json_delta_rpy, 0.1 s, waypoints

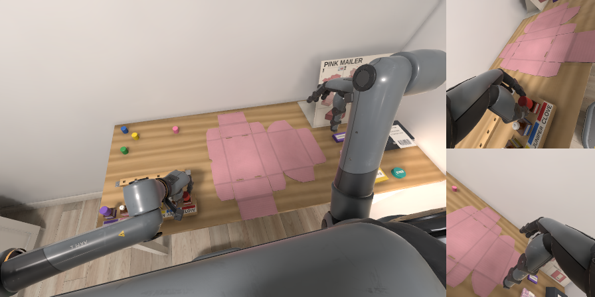R 436 -382 321, 0 0 -100, 100 0 0, 96, tips 17 -13 122, 29 106 123, 6 107 125, -18 107 121. L 367 67 95, -6 4 -100, -81 58 7, 10, tips 17 -28 123, 25 -63 125, 6 -45 64, -14 -43 56. Base. Camera 119 -15 711, 54 -12 -83, -21 -98 0

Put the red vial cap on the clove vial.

{"right": {"position": {"x": 0.1, "y": 0.0, "z": -0.4}}, "left": {"position": {"x": -0.1, "y": 0.2, "z": -0.4}, "rotation": {"roll": 0.0, "pitch": 0.0, "yaw": -7.0}, "grip": 0.00, "thumb": {"thumb_x": 3.6, "thumb_y": -17.0, "thumb_z": -4.4}, "index": {"index_x": -2.0, "index_y": 18.0, "index_z": -6.4}, "middle": {"middle_x": 0.0, "middle_y": 1.0, "middle_z": 1.2}, "ring": {"ring_x": 0.2, "ring_y": 0.9, "ring_z": -0.1}}, "base": {"forward": -0.1, "left": 0.0, "turn_left": 0.0}}
